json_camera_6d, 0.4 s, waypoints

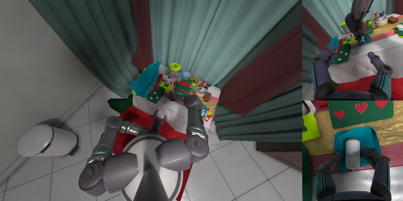R 215 -42 920, 31 -4 95, 84 48 -26, 37, tips 0 -25 96, 8 23 96, -8 23 96. L 71 93 694, 41 -70 59, 76 62 21, 57, tips 0 34 96, 8 -34 96, -8 -34 97. Camera 822, 0 -47 -88
{"right": {"position": [0.215, -0.042, 0.920], "rotation": [0.448, -0.876, -0.181, 0.837, 0.482, -0.260], "gripper": 0.037, "thumb": [0.000, -0.025, 0.096], "index": [0.008, 0.023, 0.096], "middle": [-0.008, 0.023, 0.096]}, "left": {"position": [0.071, 0.093, 0.694], "rotation": [0.505, -0.361, -0.784, 0.760, 0.617, 0.205], "gripper": 0.057, "thumb": [0.000, 0.034, 0.096], "index": [0.008, -0.034, 0.096], "middle": [-0.008, -0.034, 0.097]}}

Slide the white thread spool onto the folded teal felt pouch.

{"right": {"position": [0.215, -0.041, 0.922], "rotation": [0.447, -0.876, -0.181, 0.837, 0.481, -0.260], "gripper": 0.033, "thumb": [0.000, -0.022, 0.096], "index": [0.008, 0.021, 0.096], "middle": [-0.008, 0.021, 0.097]}, "left": {"position": [0.071, 0.093, 0.694], "rotation": [0.505, -0.361, -0.784, 0.760, 0.617, 0.205], "gripper": 0.056, "thumb": [0.000, 0.034, 0.096], "index": [0.008, -0.034, 0.096], "middle": [-0.008, -0.033, 0.097]}}
